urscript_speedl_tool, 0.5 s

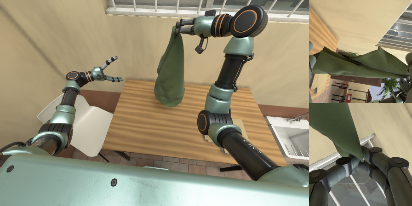R 100 209 502, -65 34 68, -75 -47 -47, 0, tips 0 -10 146, 12 3 147, -12 3 147. L -229 460 562, 88 9 48, 3 -99 12, 126, tips 0 75 145, 12 -74 147, -12 -74 147. Base. Camera 831, 0 83 56, 100 0 0

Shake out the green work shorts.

speedl(in_tool([0.035, 0.031, -0.040, -0.32, 0.19, -0.14]), a=5) # right
rq_move(254) # right
set_thumb([0.000, 0.000, 0.000]) # right
set_index([0.000, 0.000, 0.000]) # right
set_middle([0.000, 0.000, 0.000]) # right
speedl(in_tool([0.000, 0.000, 0.000, 0.00, 0.00, 0.00]), a=5) # left
rq_move(0) # left
set_thumb([0.000, 0.000, 0.000]) # left
set_index([0.000, 0.000, 0.000]) # left
set_middle([0.000, 0.000, 0.000]) # left
set_base([0.000, 0.000, 0.000])
